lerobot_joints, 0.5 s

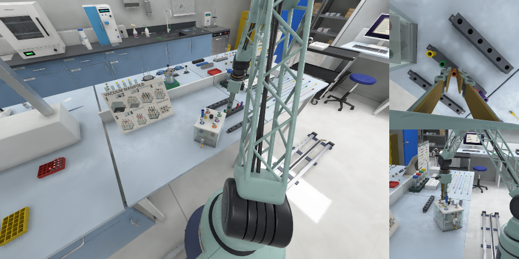R joints 42 41 106 0 34 104, 589 -505 85, 0 0 -100, 56 -83 0, 18. Torso joints 159. Base. Head -33 48. Camera 47 168 727, 57 -36 -74, -54 -84 0
{"j1.pos": 42.1, "j2.pos": 40.6, "j3.pos": 105.9, "j4.pos": -0.1, "j5.pos": 33.6, "j6.pos": 104.1, "grip.pos": 10, "t1.pos": 158.6, "forward.pos": 0.0, "left.pos": 0.0, "turn_left.pos": 0.0, "pan.pos": -32.5, "tilt.pos": 47.8}

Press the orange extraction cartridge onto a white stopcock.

{"j1.pos": 42.1, "j2.pos": 35.9, "j3.pos": 104.2, "j4.pos": -0.1, "j5.pos": 39.9, "j6.pos": 104.1, "grip.pos": 0, "t1.pos": 158.7, "forward.pos": 0.0, "left.pos": 0.0, "turn_left.pos": 0.0, "pan.pos": -32.5, "tilt.pos": 47.8}
